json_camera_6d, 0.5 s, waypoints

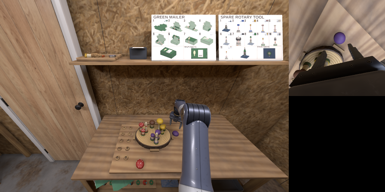R 268 257 839, 0 87 49, 82 28 -50, 72. Base. Camera 760, 0 -87 -49
{"arm": {"position": [0.268, 0.257, 0.839], "rotation": [0.568, -0.398, 0.721, 0.823, 0.278, -0.495], "gripper": 0.072}, "base": [0.000, 0.000, 0.000]}

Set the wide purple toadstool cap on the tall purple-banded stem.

{"arm": {"position": [0.286, 0.315, 0.869], "rotation": [0.633, -0.373, 0.678, 0.774, 0.309, -0.553], "gripper": 0.072}, "base": [0.000, 0.000, 0.000]}
